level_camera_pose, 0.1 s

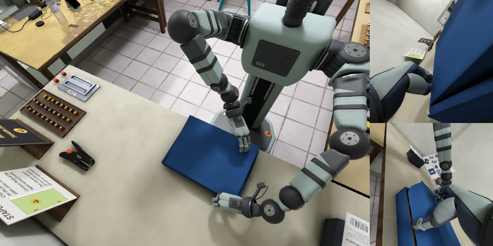R 186 712 296, 8 94 -33, 25 -34 -91, 72, tips 15 -4 104, 18 81 105, 3 81 105, -11 82 102. L 79 774 84, -36 93 8, 90 37 -22, 0, tips 12 -35 104, 18 -42 106, 4 -41 105, -11 -42 102. Base. Camera 1606, -6 87 48, 100 6 0
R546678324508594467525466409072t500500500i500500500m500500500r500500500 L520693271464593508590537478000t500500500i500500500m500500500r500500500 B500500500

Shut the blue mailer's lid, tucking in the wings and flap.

R544679323510591460525459412058t497509500i500492500m500492500r500492500 L520694272464593508590537478000t501497499i499503498m500501500
